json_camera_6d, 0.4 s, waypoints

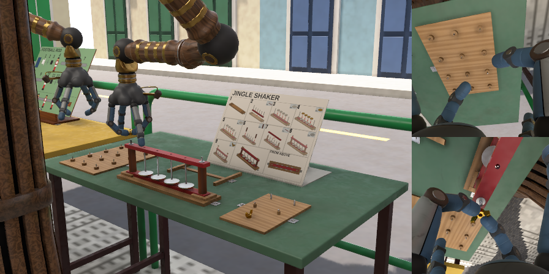R -256 -7 1600, 2 97 24, -90 12 -41, 9, tips 0 -14 163, 121 0 174, -1 15 162, -121 0 175. L -487 -88 1797, 2 97 24, -99 -1 13, 55, tips 0 38 168, 146 0 157, 0 -37 168, -146 0 157. Base. Camera 520, -2 -97 -24
{"right": {"position": [-0.256, -0.007, 1.600], "rotation": [0.430, 0.213, -0.877, -0.902, 0.119, -0.414], "gripper": 0.009, "thumb": [0.000, -0.014, 0.163], "index": [0.121, 0.000, 0.174], "middle": [-0.001, 0.015, 0.162], "ring": [-0.121, 0.000, 0.175]}, "left": {"position": [-0.487, -0.088, 1.797], "rotation": [-0.128, 0.242, -0.962, -0.992, -0.011, 0.129], "gripper": 0.055, "thumb": [0.000, 0.038, 0.168], "index": [0.146, 0.000, 0.157], "middle": [0.000, -0.037, 0.168], "ring": [-0.146, 0.000, 0.157]}, "base": [0.000, 0.000, 0.000]}

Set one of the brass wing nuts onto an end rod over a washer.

{"right": {"position": [-0.255, 0.002, 1.603], "rotation": [0.432, 0.234, -0.871, -0.900, 0.182, -0.397], "gripper": 0.000, "thumb": [0.000, -0.011, 0.161], "index": [0.121, 0.000, 0.175], "middle": [-0.001, 0.010, 0.159], "ring": [-0.121, 0.000, 0.175]}, "left": {"position": [-0.487, -0.088, 1.797], "rotation": [-0.128, 0.242, -0.962, -0.992, -0.010, 0.129], "gripper": 0.056, "thumb": [0.000, 0.038, 0.168], "index": [0.147, 0.000, 0.157], "middle": [0.000, -0.037, 0.168], "ring": [-0.146, 0.000, 0.157]}, "base": [0.000, 0.000, 0.000]}
